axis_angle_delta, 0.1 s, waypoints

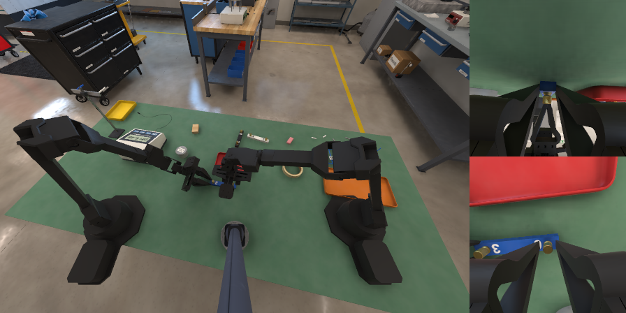R 207 10 882, 0 -1 -100, -20 -98 1, 21. L 224 113 866, -13 -82 -56, 99 -16 1, 19. Head 0 55. Camera -88 0 1508, 57 0 -82, 0 -100 0

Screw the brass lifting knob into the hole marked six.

right position: 0.0 0.1 0.0; rotation: 0.01 0.01 1.00 51.4
left position: 0.0 0.0 0.0; rotation: 0.93 -0.36 0.10 0.3; gripper: 1.4
head: -0.3 -0.1
